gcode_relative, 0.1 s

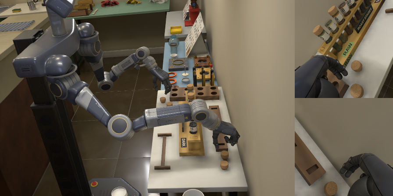R 712 -252 78, 0 0 -100, 95 33 0, 50, tips 15 14 124, 24 79 125, 7 79 125, -10 40 66, -22 39 60. L 435 246 79, 0 0 -100, -86 52 0, 51, tips 15 -14 124, 23 -79 126, 6 -80 125, -10 -40 66, -21 -39 60. Base. Camera 553 -1297 929, -11 86 -50, 99 7 -11

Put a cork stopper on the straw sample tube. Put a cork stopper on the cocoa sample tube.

T1 G91 G1 X0.0 Y-0.1 Z-10.1 A0.0 B0.0 C0.0 S40.2
T2 G91 G1 X0.0 Y0.0 Z-8.9 A0.0 B0.0 C0.0 S41.0
